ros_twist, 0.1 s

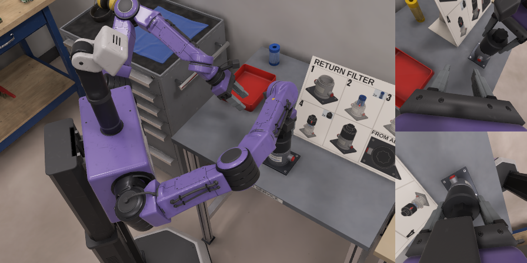R 568 -23 122, 0 0 -100, -94 -34 0, 77. L 491 142 173, 56 -30 -77, -48 -88 0, 52. Base. Camera 183 -886 1269, 8 65 -75, 96 -26 -11

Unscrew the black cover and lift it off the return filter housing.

right_twist: {linear: {x: 0.002, y: 0.000, z: 0.006}, angular: {x: -0.01, y: 0.04, z: 1.96}}
right_gripper: {position: 0.068}
left_twist: {linear: {x: 0.000, y: 0.000, z: 0.000}, angular: {x: 0.00, y: 0.00, z: 0.00}}
left_gripper: {position: 0.052}
cmd_vel: {linear: {x: 0.000, y: 0.000}, angular: {z: 0.00}}
